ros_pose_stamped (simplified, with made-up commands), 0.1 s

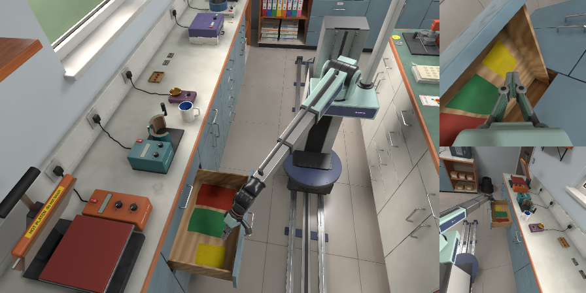R 869 -487 658, 49 -36 -80, 64 -47 61, 0. Base. Camera 1394 -319 1921, -64 -18 -75, -20 98 -6
pose: {position: {x: 0.8686, y: -0.4872, z: 0.6579}, orientation: {x: 0.845, y: 0.428, z: 0.143, w: 0.286}}
gripper: {position: 0.0000}
base: {forward: 0.0000, left: 0.0000, turn_left: 0.000}

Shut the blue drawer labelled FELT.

pose: {position: {x: 0.8516, y: -0.4266, z: 0.6749}, orientation: {x: 0.872, y: 0.343, z: 0.122, w: 0.327}}
base: {forward: -0.0001, left: 0.0000, turn_left: 0.000}
